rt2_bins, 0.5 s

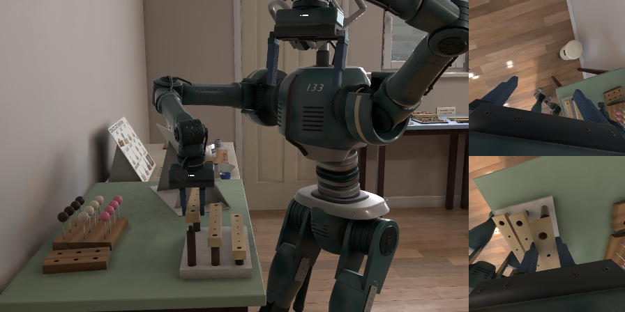R 430 -59 160, -9 -13 -99, 81 -59 0, 34. L 451 352 508, 20 8 -98, 42 -91 1, 110. Base. Camera 1102 1010 567, -59 -78 -21, -80 60 -2

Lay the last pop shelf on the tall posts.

0 135 129 114 126 132 130 194 128 128 128 128 128 128 0 128 128 128
